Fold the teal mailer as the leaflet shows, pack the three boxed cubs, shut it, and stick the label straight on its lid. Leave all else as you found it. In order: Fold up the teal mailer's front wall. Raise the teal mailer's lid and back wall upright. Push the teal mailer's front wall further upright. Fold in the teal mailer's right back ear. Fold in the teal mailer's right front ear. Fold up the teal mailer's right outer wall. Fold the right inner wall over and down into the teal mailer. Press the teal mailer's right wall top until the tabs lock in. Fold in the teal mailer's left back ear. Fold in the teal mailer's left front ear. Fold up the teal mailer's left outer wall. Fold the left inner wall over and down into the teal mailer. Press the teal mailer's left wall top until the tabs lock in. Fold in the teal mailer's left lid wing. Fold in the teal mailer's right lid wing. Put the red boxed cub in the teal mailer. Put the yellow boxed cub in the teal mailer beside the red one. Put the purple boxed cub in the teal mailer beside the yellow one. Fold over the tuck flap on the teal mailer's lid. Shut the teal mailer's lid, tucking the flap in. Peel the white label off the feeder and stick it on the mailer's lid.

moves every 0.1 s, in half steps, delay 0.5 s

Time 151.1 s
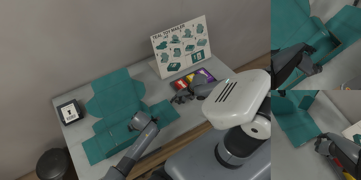C552 R556765422515596476421526555000t534582588i531624614m506540564r487538559e633661388 L488761373510595469546468417067t521476623i529393623m506391624r482393621e457702285

R483488489496494509500
R489492498
hold
R492502500
hold
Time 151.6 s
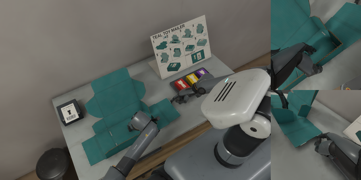C552 R554765420495593465416515552000t534582588i531624614m506540564r487538559e633659388 L488761373510595469546468417068t521476623i529393623m506391623r482393621e457702285

R491500498500498500500
R484492493502498500500
R478482486504500501500
R473474481510500498500
R471470482512500491500
R469470482514500489500
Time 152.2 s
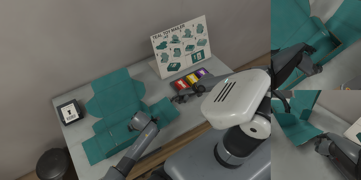C552 R554764420493593464416513552000t534582588i531624614m506540564r487538559e634659388 L488761373510595469546468417068t521476623i529393623m506391623r482393621e457702285

R470474486514500489500
R478486495509500494500
R490496502
hold
R497504505
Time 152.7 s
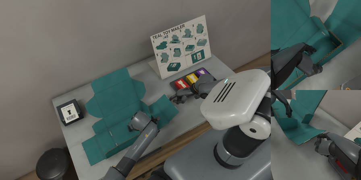C552 R549757416495596472417512554000t534582588i531624614m506540564r487538559e637657385 L488761373510595469545468417068t522476623i529393623m506390623r482393621e457702285

R497506505500498500500
R494514508506486507500
R488524509509474512500
R486526509509470514500
R486526509509470514500
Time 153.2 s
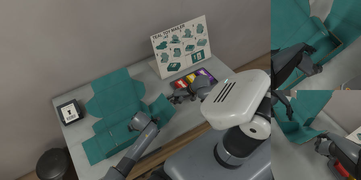C552 R546754414499598478418512555000t534582588i531625613m506540564r487538559e638658385 L489761373510595469546468417068t522476623i529393623m506390623r482393621e457702285

R485522507509472514500
R482520502507474513500
R483518508507478511500e430446555
R484514510508482510500e424440554
R487512505508480510500e438466536
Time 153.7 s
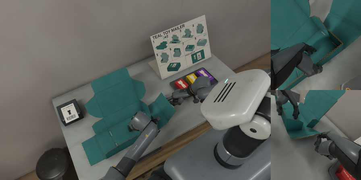C552 R544758415492598484407499537000t534582588i531625613m506540564r487538559e635658387 L489761373510595469546468417068t522476623i529393623m506390623r482393621e457702285

R485512495507476511500e452490523
R478510493506472509500e457498518
R472504492508468506500
R468496493509466502500
R466488495510466498500
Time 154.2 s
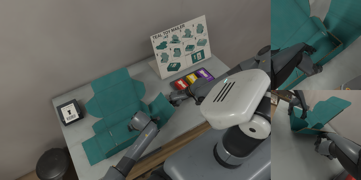C552 R540762416484598489403486519000t534582588i531625613m506540564r487538559e622649397 L488761374510595469546468417067t522476623i529393623m506391623r482393621e457702285

R465484498509466496500
R464484502507464496500e451482511
R462484506507464496500e451486509
R467482507505468495500e454484506
R471472507503474495500e464480506
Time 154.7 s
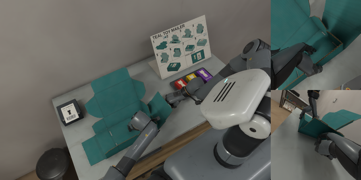C552 R533762414481598492403480490000t534582588i531624614m506540564r487538559e610647403 L488761374510595469546468417067t522476623i529393623m506391623r482393621e457702285

R479460507502480498500e486478501
R485450505500488500500e506470499
R493452506498494500500e518476498
R497474505
R497498507
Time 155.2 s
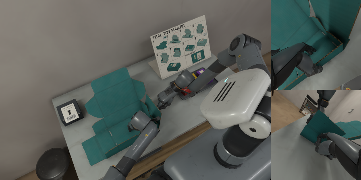C552 R525756414487599494410486458000t534582588i531622615m506540564r487538559e596642406 L488761374510595469546468417067t522476623i529393623m506391623r482393621e457702285

R497506505
R497504505500500500500
hold
hold
R495504503 L499522494 B500500499
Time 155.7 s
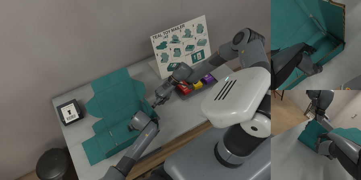C552 R522746414488599493414486451000t534582588i531624614m506540564r487538559e597635406 L488761374510595469546468417067t522476623i529393623m506391623r482393621e458701285

R494504499 L500522490488500492500 B502500496
R493504495500498500500 L498524484 B504500490
R494504493 L500524482490498492500 B505500485
R494504493498498498500 L502524481 B506500483
R492504494498496498500 L504522481488500492500 B506500484
R488504494500496500500 L500522482488500492500 B505500487
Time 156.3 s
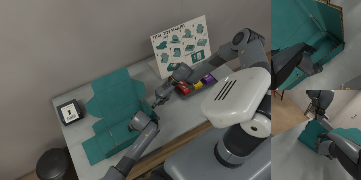C552 R522746414487599494414486451000t534582588i531624614m506540564r487538559e597636406 L488761373510595469545468417067t522475623i529393623m506391623r482393621e457701286

R485502495500496500500 L496522482490500490500 B503500493
R481502496500496500500 L494522483490500490500
R479502499500496500500 L493522485488498492500
R484502500 L489524486
R488502501500498500500 L489524486488498494500
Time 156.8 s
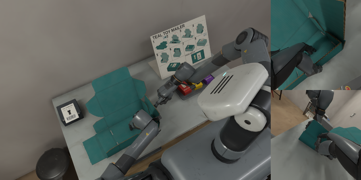C552 R526746415488599493413486453000t534582588i531624614m506540564r487538559e600636406 L490761375509595469544468416067t521475623i529393623m506391623r482393621e456702289

L489524486
R492502502
hold
hold
hold
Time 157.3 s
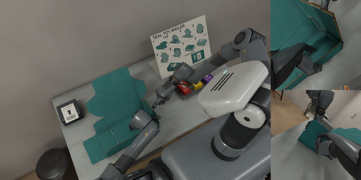C552 R523746415487599493414486451000t534582588i531624614m506540564r487538559e599636406 L490761375511595469543468416066t522473623i529393623m506389623r482393621e454701288

L497502503500500500500
Rt500496506i500499501m500499504
Rt497476525i499493504m500499520r500500501
R502500500t490437538i499491506m500523550r500501504
Rt486422530i499487507m500555555r500501505 L503502497
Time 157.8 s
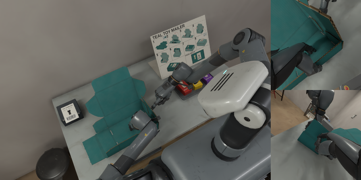C552 R522746415487599493414486451000t534582588i531624614m506540564r487538559e598636406 L490761375511595469543468416065t522473623i529393623m506388623r482393621e454701287

Rt486430511m500565538r500501505
R500502500t491457497i499492504m500547512r500502504 L502504500m500502501
Rt495479495i499495502m500522500
Ri500496501
Ri500499501m500505499
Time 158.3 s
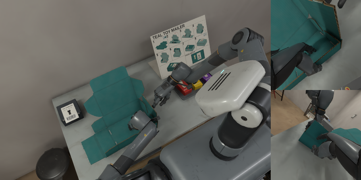C552 R522746415487599493414486451019t529546621i530616619m506546601r487538562e598636407 L489761375510595471544469416065t522471623i529393623m506387624r482393621e454701287

Rm500504499
Rt500502501i500495501m500500499
R498496490497500505500t500507502i499488501m500493500 L501504496499502496500
R495492479495498507500t500511502i499485501m500488500e526514498 L499504496501502494500
R496490474496498509500t500510501i499488500m500488500 L499502496500500492500
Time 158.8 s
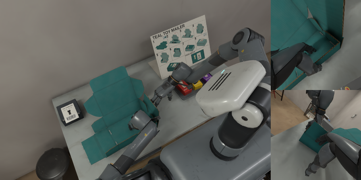C552 R522746415487599493414486451096t517487622i529605624m506605625r487540567e598636407 L489761375510595471544469416064t522471623i529393623m506387624r482393621e454701287

R498490474494500510500t500512500i499488500m500489500 L501502496500500492500
R494490473494500510500t500510500i499488500m500488500 L499504496501500494500
R492490475494500510500t500511500i500495500m500488500 L499504496501500494500
R491494477492500512500t500511500i500496500m500495500
R485498481492500512500i500498500m500495500 L500504498499502496500
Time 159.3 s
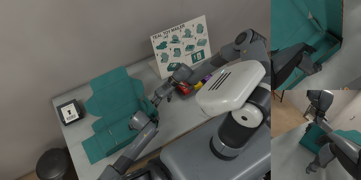C552 R521745411483598491415481451079t517497624i528590625m506595625r487540567e602638406 L489760375513595472543469415064t522471623i529393623m506387624r482393621e454701286

R480502482492498512500t500504500i500494500m500497500
R474504483493498514500t501513498i499491499m500491498r500500497
R474508485493500514500t501521496i499488498m500488497
R474512485492500512500t500499500i500503500m500503500r500500501
R477516487492500512500m500509502 L502504498
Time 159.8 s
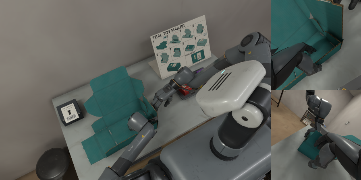C552 R519742405474596486417470453053t517512624i527580625m506581625r487540567e606640405 L489760375516595474542469415064t522471623i529393623m506387624r482393621e453701284

R477518487494500510500m500513503
R477520487495500507500i501506501m500510502
R478522486
R486516491i500504501
hold
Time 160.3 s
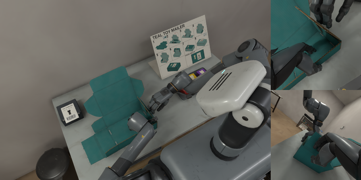C552 R512744400463591479422457454032t518524623i526573624m506571623r487540565e606648405 L489760375516595474542469414064t522471623i529393623m506387624r482393621e453701284

Ri500504500
hold
R495508497 Lt495516501i499507501m500507500r500502500
Ri500504500m500503501 Li499512501m500513500r501508500
Li499515501m500516500r501512500
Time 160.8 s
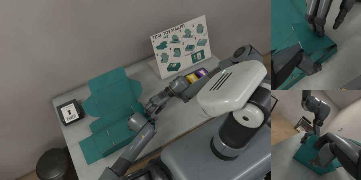C552 R508747398458588476424452456047t517515624i526577625m506579625r487540567e603655404 L489760375516595474542469414063t522470622i529393623m506388624r482393621e453701284

Rm500502501 Lt498506500i499513500m500512500r501510499
Rm500500501 L500500500498500500500i499513500m500512500r501510499
Li499511500m500512500r501511500
Rm500499501 Li499506500m500512500r501512500
R500508498i500500501m500498501 Lt500495500i500502500m500499500
L500500502t501484499i500507500m500501500r501506500
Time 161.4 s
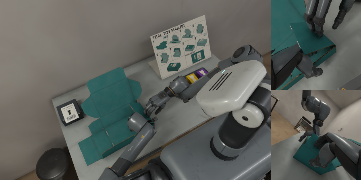C552 R508747398458588476424452456050t517515624i527580624m506582625r487540567e603655404 L489761375517595473541468415064t518485623i528407625m506402624r483403621e453701284

Rm500498500 Lt502476496i499512499m500503500
Rm500497500 L498498500t501483497
Ri500500499 L483484498497500505500t499515501i500495500m500505500
R500508498 L464468494495498507500t498524502
Ri500498500 L456458494496498509500t499524502m500501500
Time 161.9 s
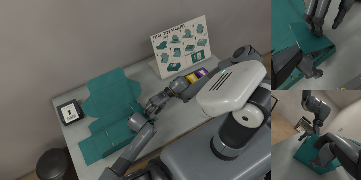C552 R508747398458587476425452456049t517515624i527580625m506581625r487540567e603655404 L489761375517595473541468415051t517484623i527419625m506414624r484418621e453701284

Ri500497500 L461452490500498510500t500507500
Rm500501499 L477432489511498512500t500498500
Ri500497500 L493416487520498514500e478484474
Ri500497500 L485420487524502507500t500497500
Ri500497500 L460436488524506499500
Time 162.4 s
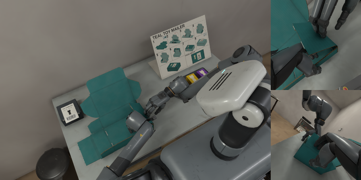C552 R508747398458588476424452456048t517515624i527581624m506578625r487540567e603655404 L484756374514595471543468416049t517486623i526422624m506420625r484420621e450699283

Ri500497500 L421464493523510485500
Ri500497500 L387488497523514472500
Ri500497500 L370496496523516466500
L368496497523516466500
L373496502521514467500
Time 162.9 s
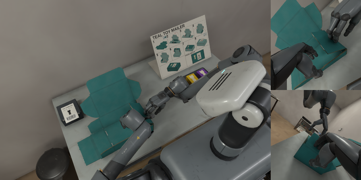C552 R508747398458588476424452456048t517515624i527580625m506579624r487540567e603655404 L479739372506599484546483413051t517487624i527420624m506420625r484420621e445695277

L376496503522512469500e482462492
L378496505522510469500e504510507
L384500503519508465500e509534531
L408496510516498460500
L436494518510486455500
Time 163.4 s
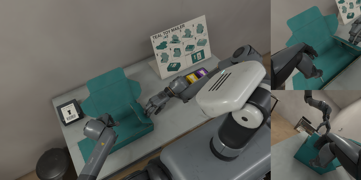C552 R508747398458588476424452456047t517515624i526578624m506579624r487540567e603655404 L451733371529596502531493405050t517487623i527420624m506420625r484420621e435678257

L458496524506476452500
Ri500500501 L469496527501472449500
L473496527498470447500
L476496528500470447500
L478500531497472451500
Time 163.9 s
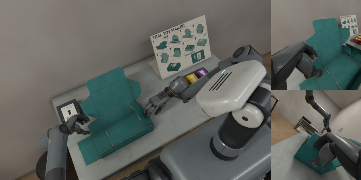C552 R508747398458588476424452456047t517515624i526577624m506579624r487540567e603655404 L420731373562576518526502403050t517487623i527420624m506420625r484420621e434680264

L484502538495476458500
L491504549489484470500
R500506500 L499508560483494481500
Ri500500499 L502506547488500492500
L502504520496500499500
